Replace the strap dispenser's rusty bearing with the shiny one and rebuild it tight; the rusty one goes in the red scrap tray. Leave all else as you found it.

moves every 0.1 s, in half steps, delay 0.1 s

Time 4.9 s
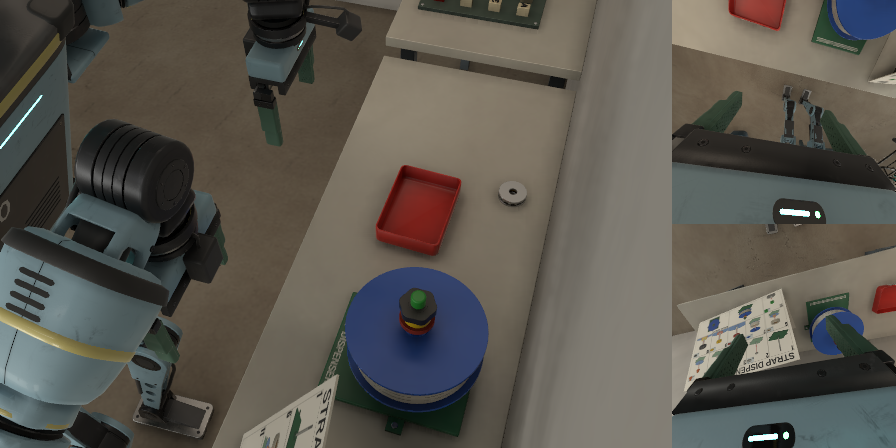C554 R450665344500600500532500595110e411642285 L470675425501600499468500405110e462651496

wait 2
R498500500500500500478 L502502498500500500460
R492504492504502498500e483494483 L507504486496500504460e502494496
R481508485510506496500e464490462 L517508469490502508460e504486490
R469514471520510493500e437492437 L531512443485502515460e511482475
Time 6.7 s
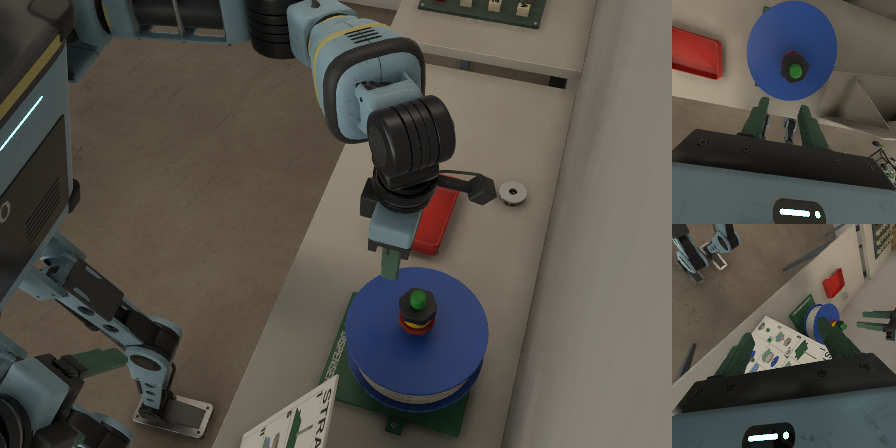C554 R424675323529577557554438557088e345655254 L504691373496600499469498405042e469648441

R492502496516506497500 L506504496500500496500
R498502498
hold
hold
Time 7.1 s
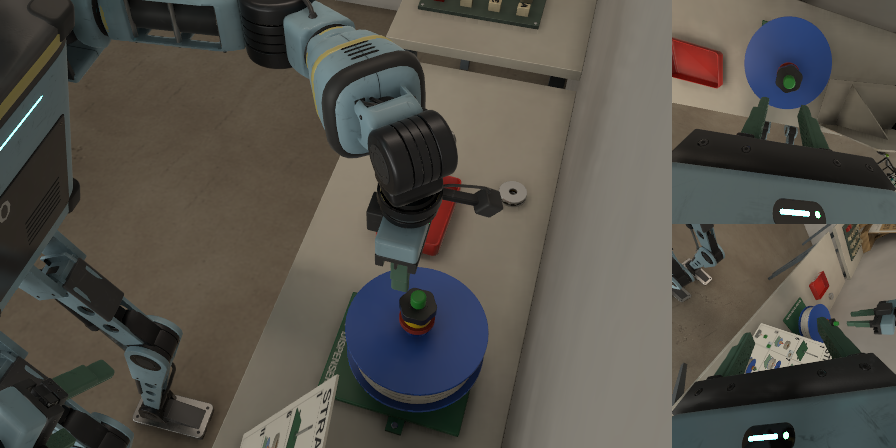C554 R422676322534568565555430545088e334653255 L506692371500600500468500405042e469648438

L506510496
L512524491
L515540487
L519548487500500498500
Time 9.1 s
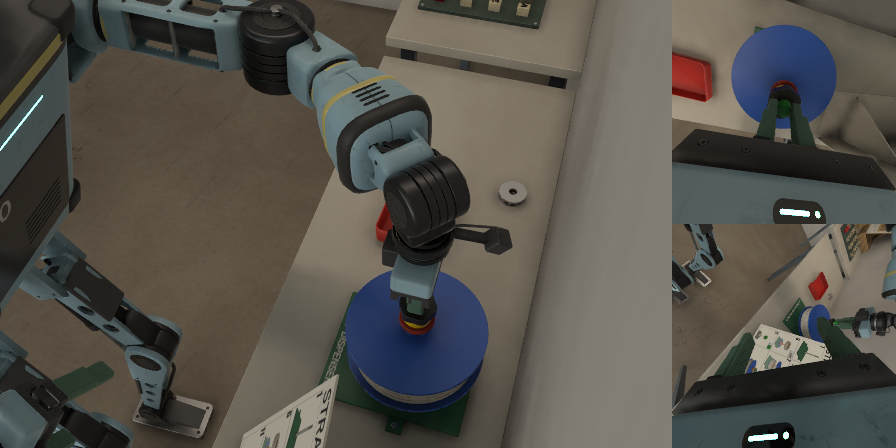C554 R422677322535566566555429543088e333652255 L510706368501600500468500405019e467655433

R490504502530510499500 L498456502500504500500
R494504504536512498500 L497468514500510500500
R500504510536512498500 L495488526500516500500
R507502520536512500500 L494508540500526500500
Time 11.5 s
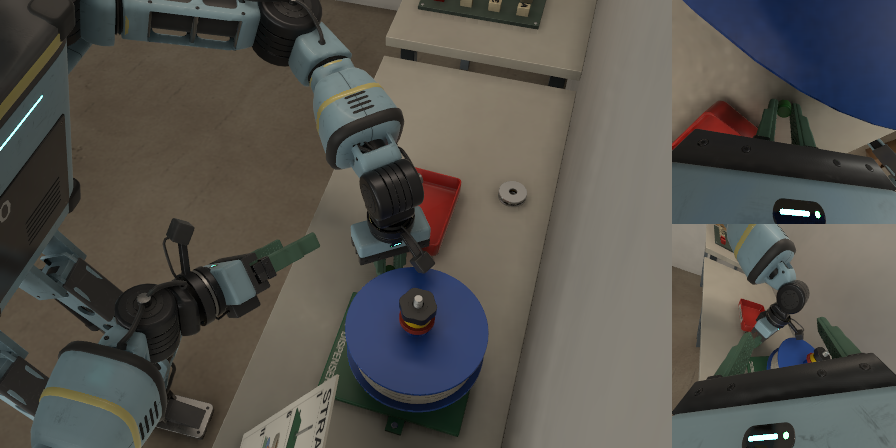C554 R473697385576521561553426460088e405667280 L503753408500600500404500471019e466677472

L500504500
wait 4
R502500500
hold
hold
R502500500
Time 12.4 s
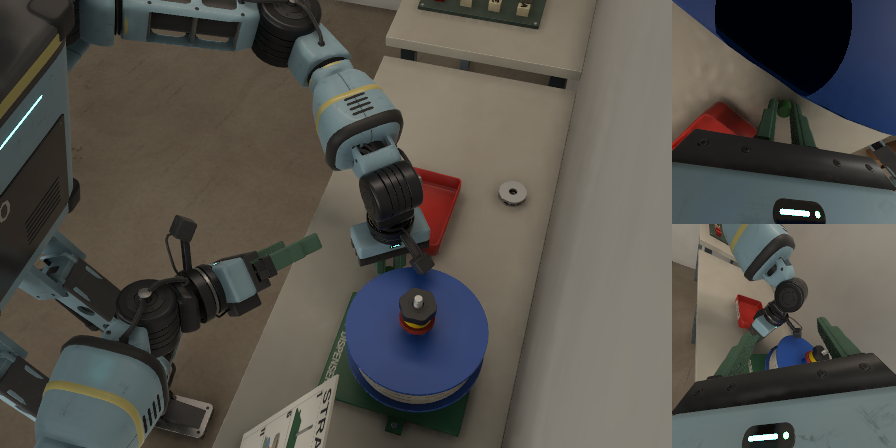C554 R474698385577522559552425460088e407666281 L503753408500600500404500471019e465678472

hold
hold
hold
L500502500500500500523
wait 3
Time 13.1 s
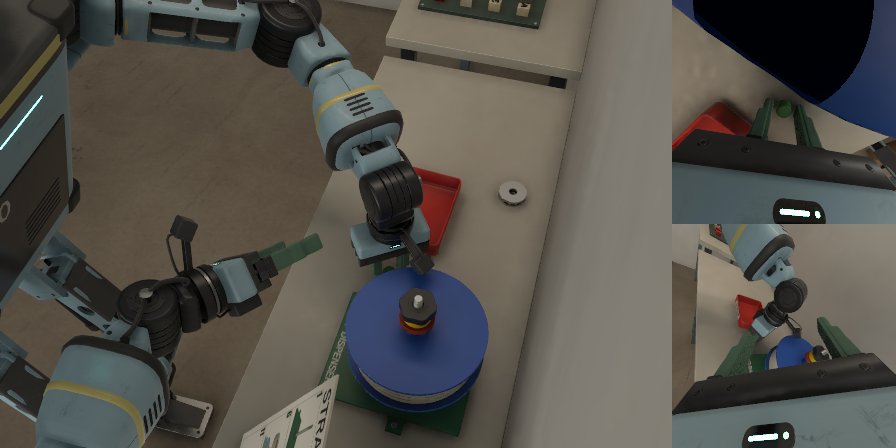C554 R474698385577522559552425460088e407666281 L503754408500600500404500471037e465678472

R500502502500502498500 L500496500500500500524
R504508502496504498500 L500484500e504486502
R506514502492508496500 L500466500
R510524502484516493500 L502438500
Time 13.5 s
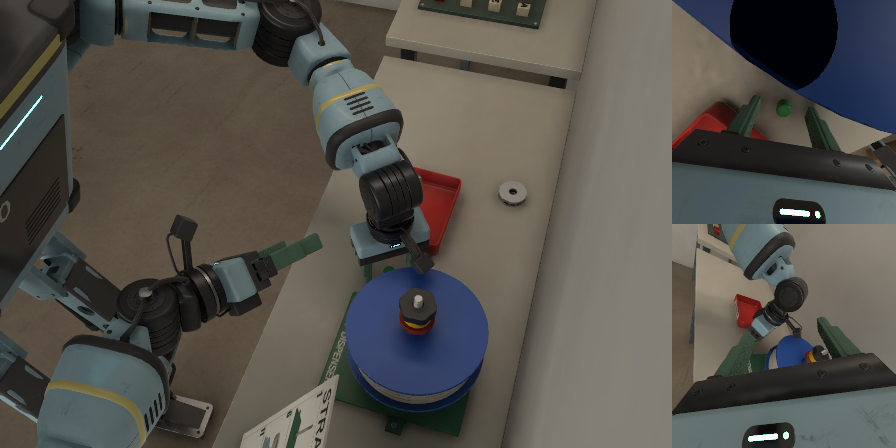C554 R475699385579522557550423460088e408667283 L503751408500600500404500471066e466675473

R512538499477522489500 L502416500
R510540498475524487500 L502400496500502500500
R506542492475526487500 L500398492500504500500e508450506
R501540486475526485500 L503398482500512500500e510448494
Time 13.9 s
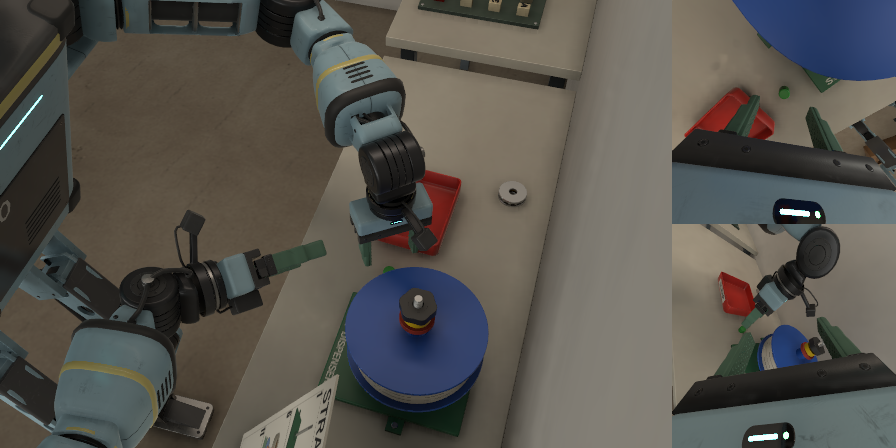C554 R477705385587523543540415465088e412670289 L503736407500600500404500472066e467669475

R499540484475526485500 L505404474500520502500e511454477
R497540482475526485500 L506422462500526502500e512464463
R495538480477524483500 L510438454500532500500
R491538476477524483500 L508458450502534500500
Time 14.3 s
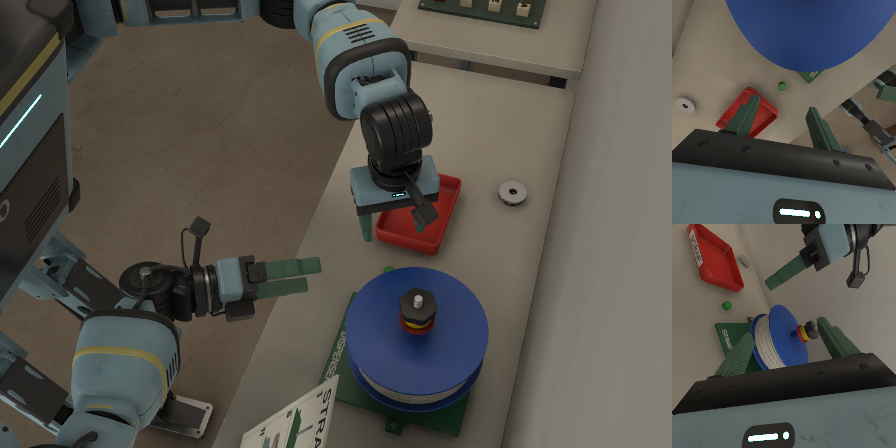C554 R477714382596519521524406476088e415677298 L504715402500600499401500485066e469659471

R489534474475524483500 L510470448500536500500
R487536475475524483500 L510480448500536500500
R487534475477522483500 L510480448500536498500
R489526480483516487500 L510480448500536498500
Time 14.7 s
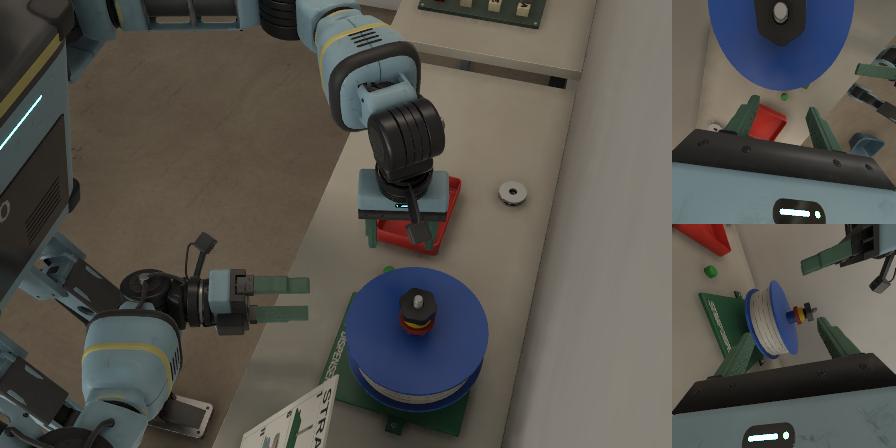C554 R474723376600506499506400493088e415688306 L506707389500600500401500515066e471655457

R491516486490510490500 L510480448500536500500
L510480448500536500500
L510482448500534498500
R500500500 L510484450498534498500
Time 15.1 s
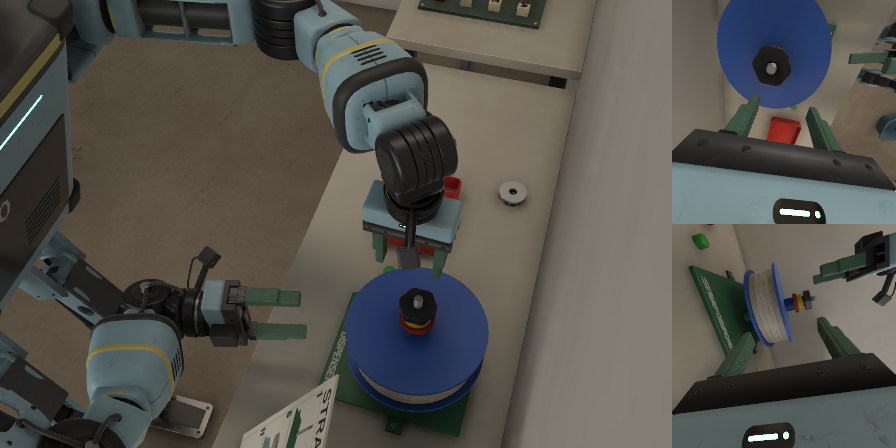C554 R472725374600500493500400500088e415690308 L508703379500600500407500538066e470653447

L508486454498532498500
L506498466500524498500
L505516478500516500500
L504538490500508500500
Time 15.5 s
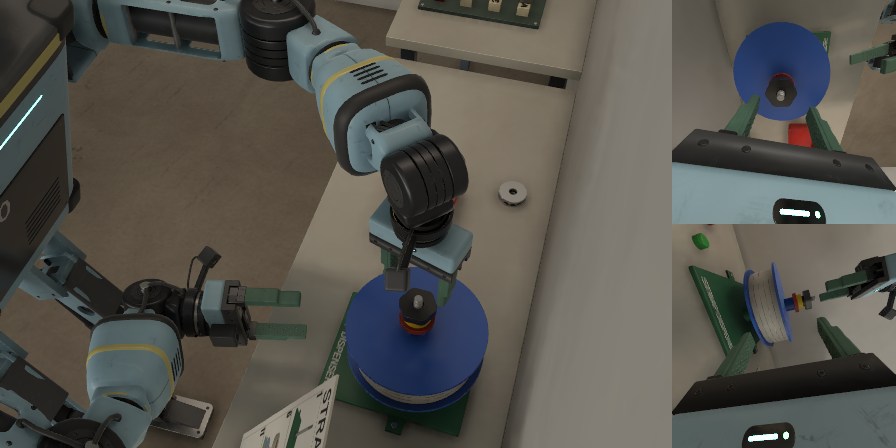C554 R472725374600500493500400500088e415690308 L510701370501600500418501558066e468651435

L502548496
L498544500e500516500
L500530500
L500516500
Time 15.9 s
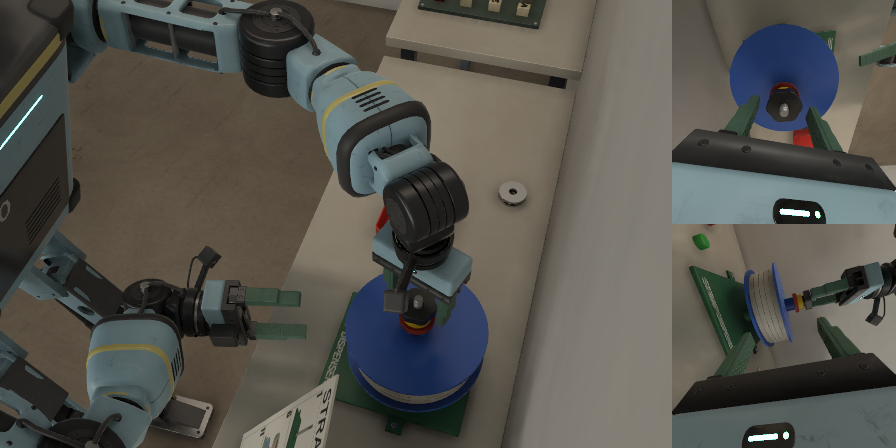C554 R472725374600500493500400500088e415690308 L510710368501600500421501561066e467656433

hold
hold
L500498500500500500460
L500500500500500500460
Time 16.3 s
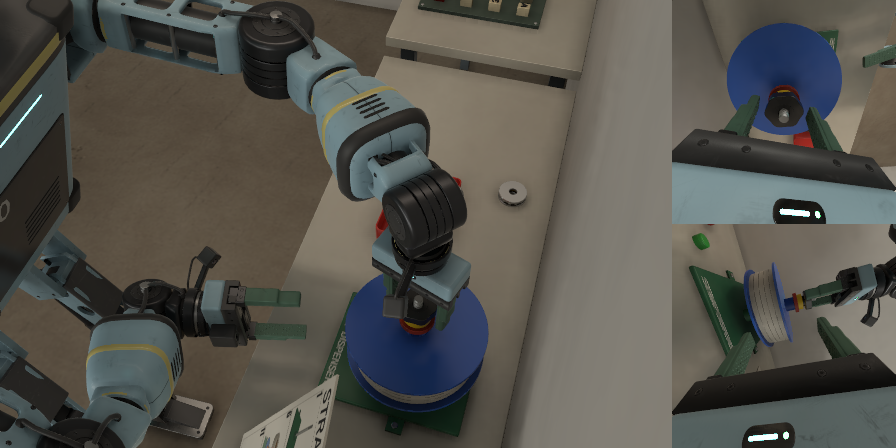C554 R472725374600500493500400500088e415690308 L510712368501600500421501561066e467656433

L500500500500500500460
L500502500500500500460
L500502500500500500490
L500502500500500500490
L500502500500500500490
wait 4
L500502500500482500500
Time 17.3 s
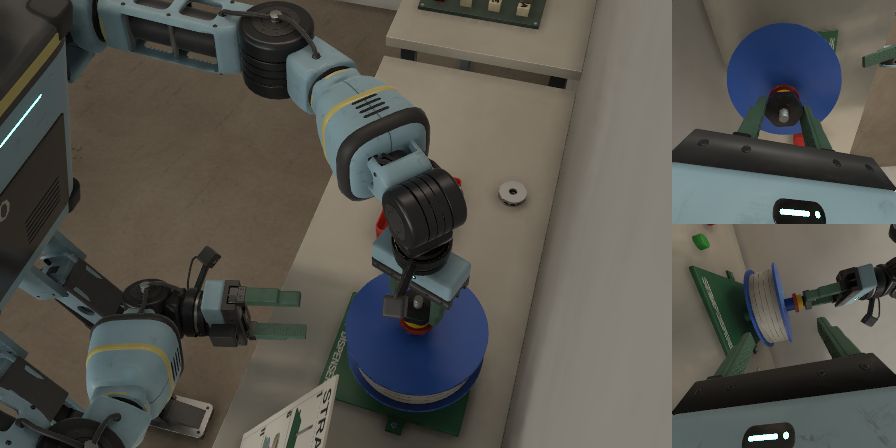C554 R472725374600500493500400500088e415690308 L510712368501600500421501561047e467656433

L500502500500460500500
L500502500500430500500
L500502500500404500500
L500502500500392500500e500498500
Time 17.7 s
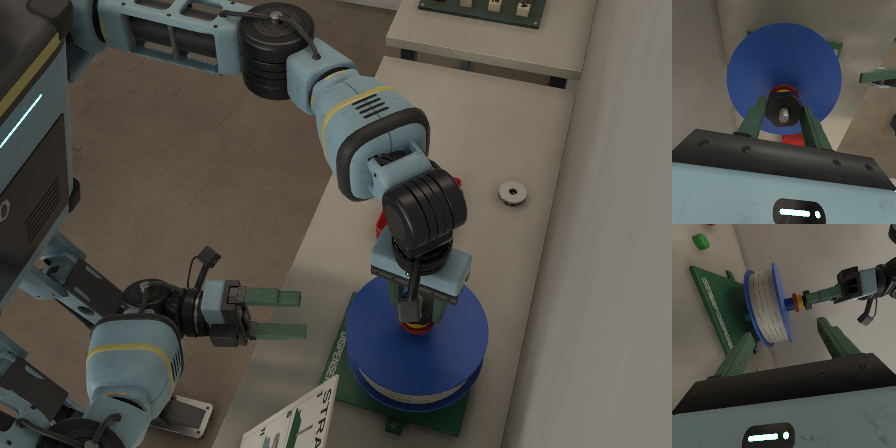C554 R472725374600500493500400500088e415690308 L510712368501600500404501528047e467657433

L500502500498390500500
L500502500498392500500
L500502500500392500500
L500502500500394500500e500500500
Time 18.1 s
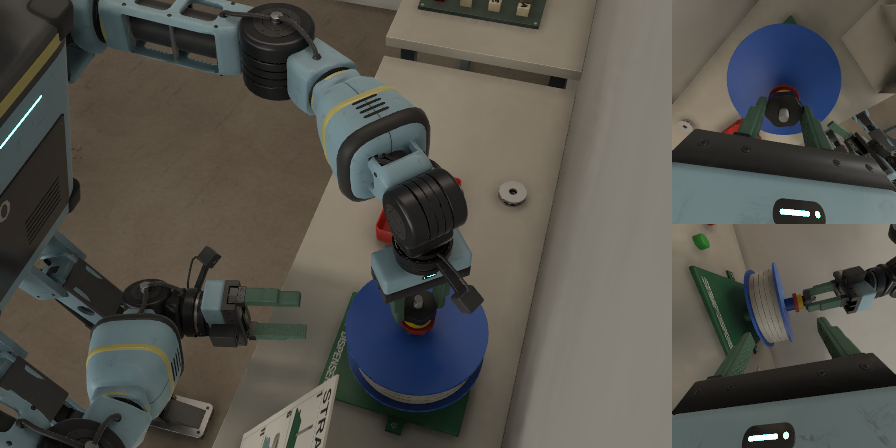C554 R472725374600500493500400500088e415690308 L510712368501600500409501458047e467657433

L498502500498394500500
L498502500498392500500
L498502500498392500500
R500500500 L498502500498392500500e500500500
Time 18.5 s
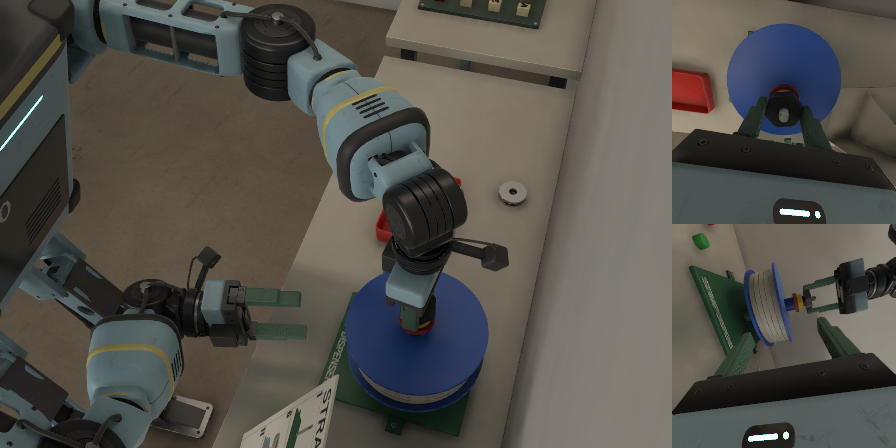C554 R472725374600500493500400500088e415691308 L510712368501600500467500406047e467657433

L498502498498392500500
L498502498498392500500
L498502498498392500500
L498502498498392500500e502502504
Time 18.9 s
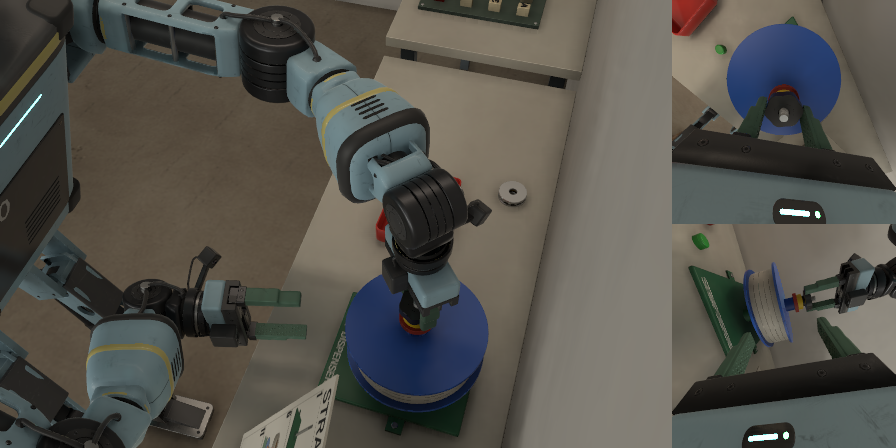C554 R472725374600500493500400500088e415690308 L510711369501600500546500411047e467658433

L498502498498392500500
L498502498498394500500
L500502498498398498500
L500502498498418498500
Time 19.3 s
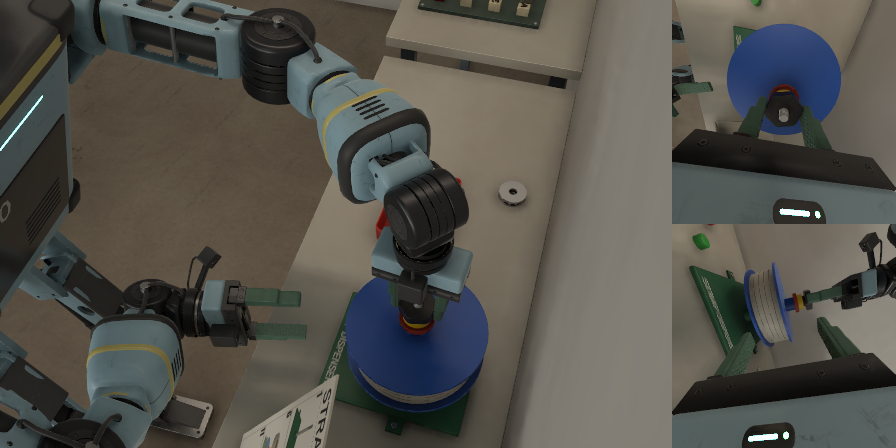C554 R472725374600500493500400500088e415691308 L510711369500600501596500471047e467658433

L500502498498446498500
L500502498498472498500
Le502494502
hold
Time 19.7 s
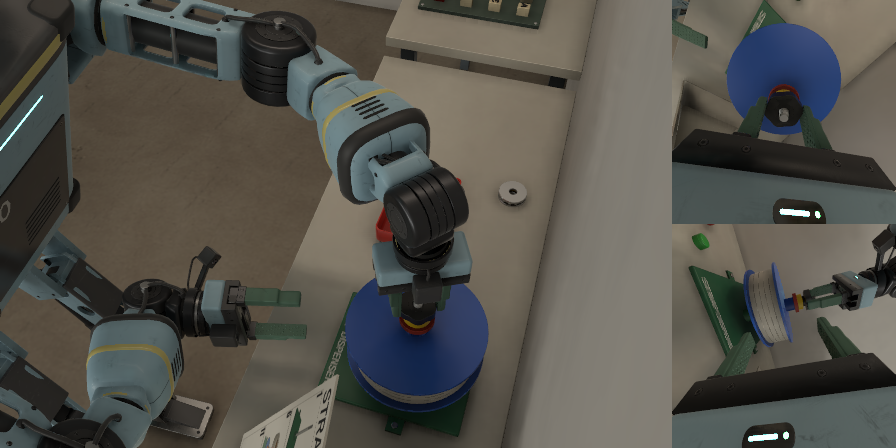C554 R472725374600500493500400500088e415691308 L510711369500600500599500515047e467660433

hold
L500502498500502498510
hold
hold
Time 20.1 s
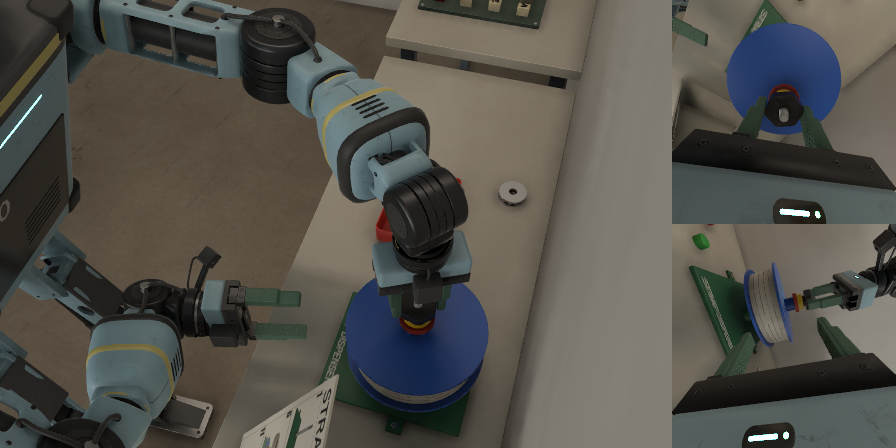C554 R472726374600500493500400500088e415690308 L510712368501600500599499515055e467659433

hold
L500498500500502500500
L500498500500518500500
L500500498500540500500
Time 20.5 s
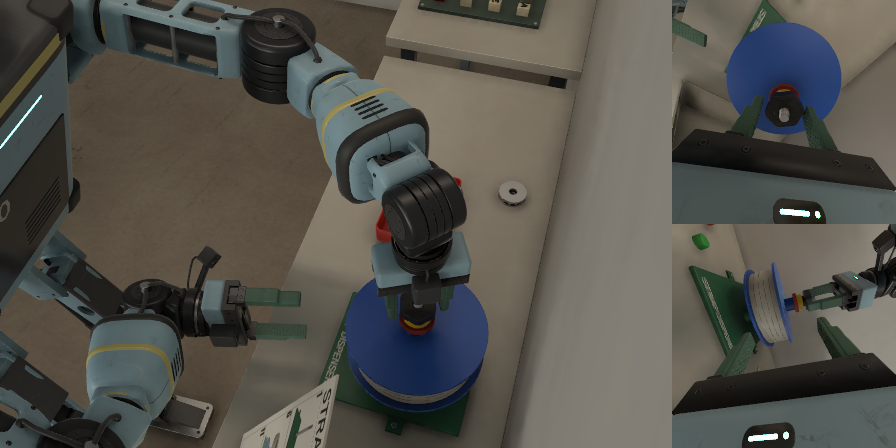C554 R472725374600500493500400500088e415690308 L510712368501600500599499513057e467659433

L500500500500568500500
L500500500500594500500
L502500500500606500500
L500502500500608500500e502492500
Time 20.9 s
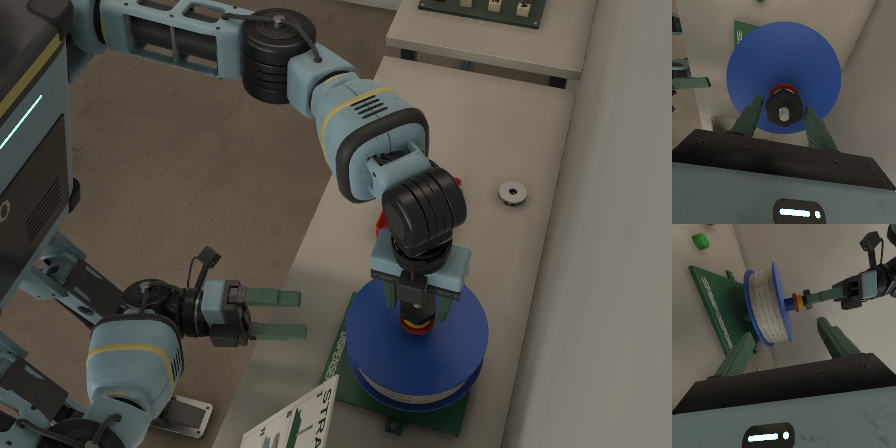C554 R472725374600500493500400500088e415690308 L510711368501600499590499457057e467659433

L500500500502608500500
L500498500502608500500
L500500500500608500500
L500502500500608500500
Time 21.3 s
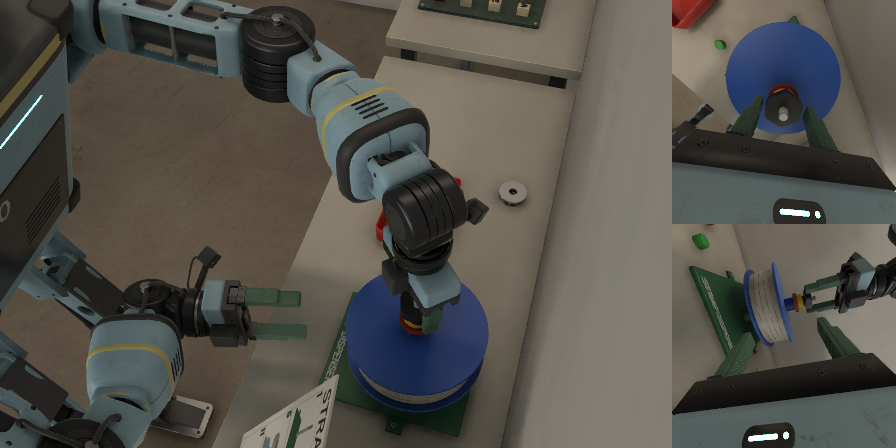C554 R472725374600500493500400500088e415690308 L510711368501600500531499405057e467658433

L500502502502608500500e500494500
L500500500502608500500
L500498500500608500500
L500500500500608500500
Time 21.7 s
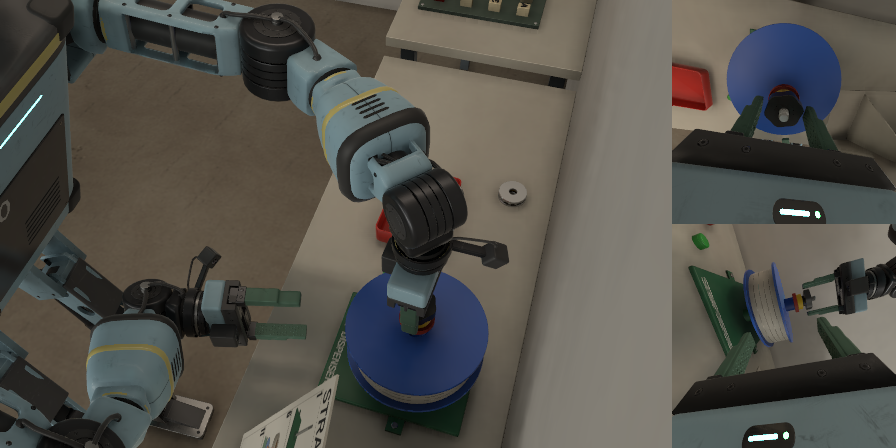C554 R472725374600500493500400500088e415690308 L510711368501600500453500412057e467657433

L500500500500610500500e500494500
L500500500502610500500
L500500500502608500500
L498502500500608500500
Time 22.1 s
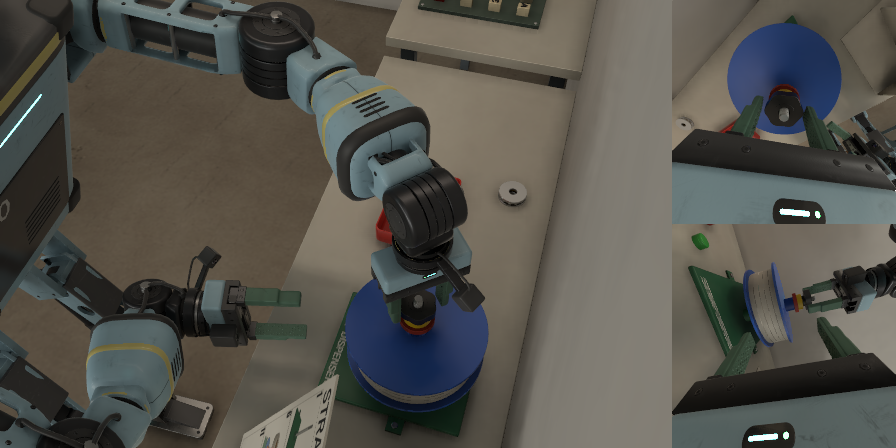C554 R472725374600500493500400500088e415690308 L510711368501600500403501475057e467657433

L500500500500608500500
L502500500500608500500e502492500
L500500498500608500500
L500498500500610500500
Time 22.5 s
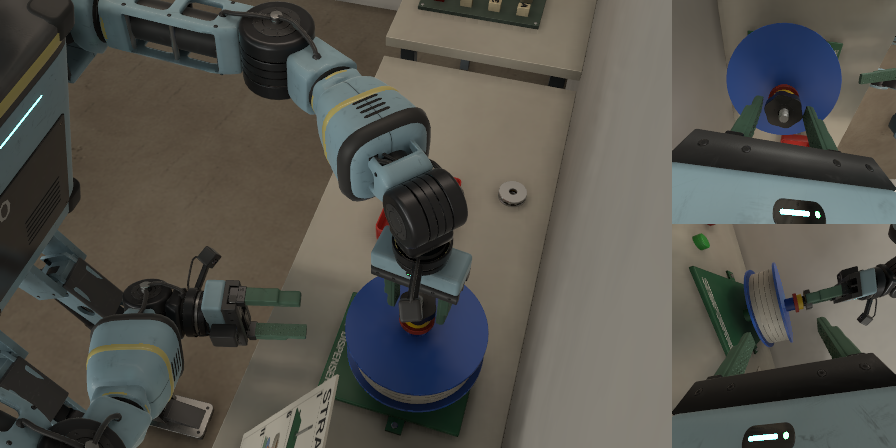C554 R472726374600500493500400500088e415690308 L510712368501600499415501552057e467657433

L500498500500610500500
L500502500500610500500
L500502500500608498500e500494500
L500500500500608498500
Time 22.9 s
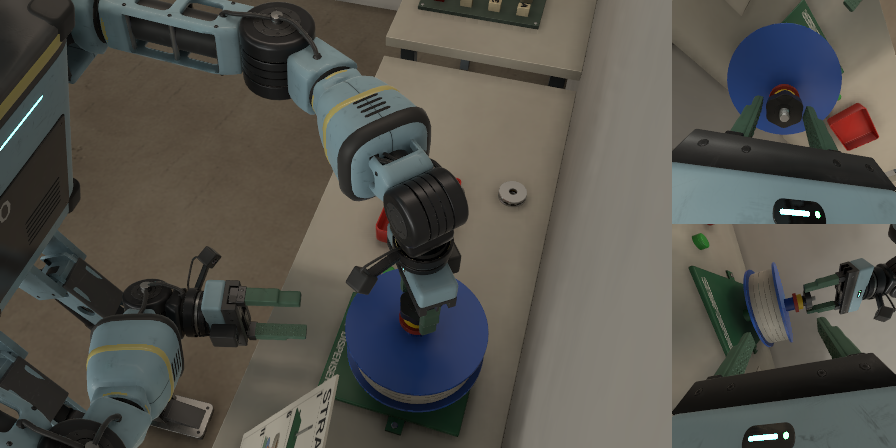C554 R472725374600500493500400500088e415691308 L510712368500600499480501598057e467657433

L500498500502608500500
L498504500502604500500
L500500500500582500500
L502500502500554500460
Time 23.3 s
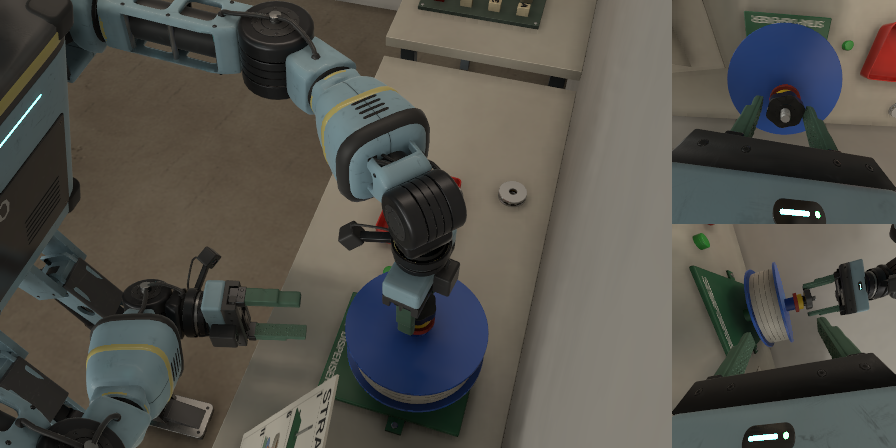C554 R472726374600500493500400500088e415690308 L510712368501600500554500584057e467656433

L500500500500526500460
L500500500500510500460
L500500498500502500490
L500500498500500500490
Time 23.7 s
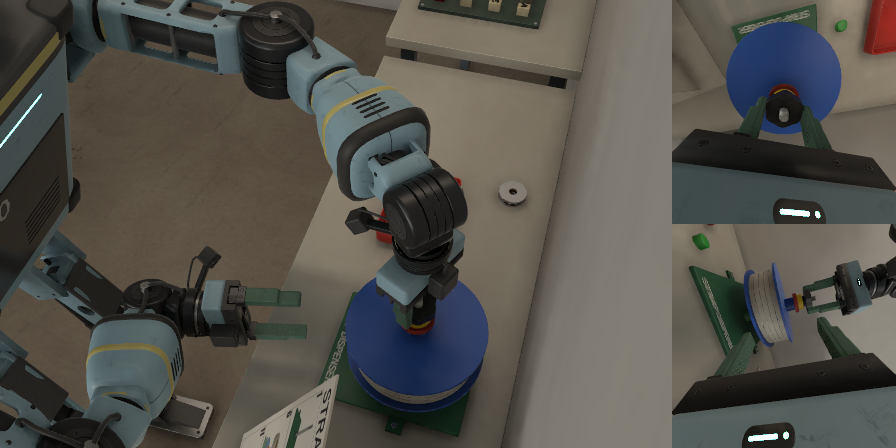C554 R472725374600500493500400500088e415690308 L510712368501600500569500572046e467656433

L500500498500500500490
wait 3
L500500500500482500500e502494504
L500500500500458500500
L500500498500428500500
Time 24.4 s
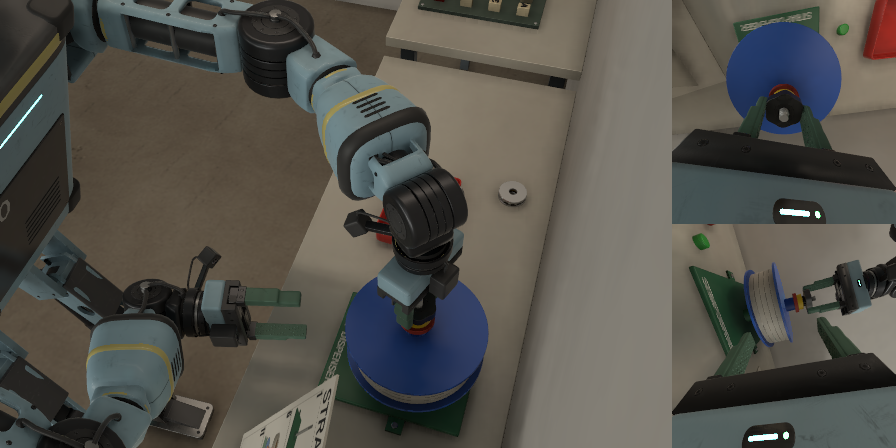C554 R472726374600500493500400500088e415690308 L510712368501600500562500579046e467656433

L500500498498404500500
L500500498498394500500e500498502
L500500498500392500500
L500500498498390500500
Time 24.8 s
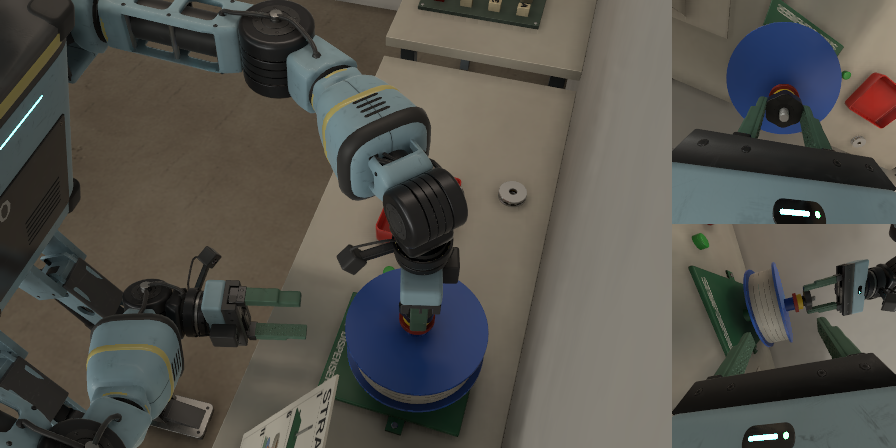C554 R472725374600500493500400500088e415691308 L510712368501600500496500600046e467656433

L500500498498392500500
L500500498498392500500e500498502
L500500498498392500500
L500500498498390500500
